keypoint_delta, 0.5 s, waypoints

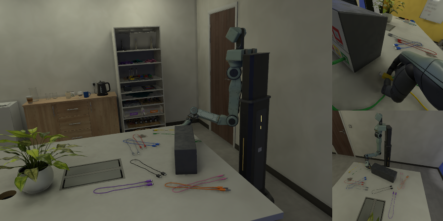R 125 806 2039, 10 93 -35, -96 0 -27, 3, tips 22 39 128, 25 69 130, 8 54 76, -14 52 67. Base. Camera 1574, -1 26 97, 100 5 0

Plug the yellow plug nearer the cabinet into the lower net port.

R500375500496499498505499501t501504498i501495497m500500501r500500500 B500500500
